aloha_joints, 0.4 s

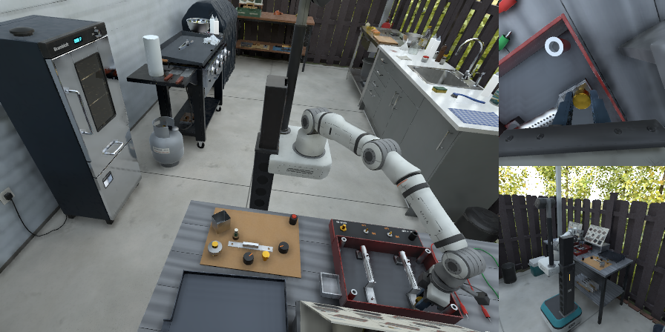R joints 64 72 38 0 71 142, 387 -678 919, -1 0 -100, -44 -90 0, 25. Torso joints 568. Base. Camera -154 -1118 1726, -5 77 -63, 99 12 7
[1.120, 1.250, 0.655, -0.006, 1.240, 2.477, 0.23, 0.568, 0.000, 0.000, 0.000]

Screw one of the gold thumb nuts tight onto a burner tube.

[1.120, 1.251, 0.653, -0.006, 1.241, 2.488, 0.37, 0.568, 0.000, 0.000, 0.000]
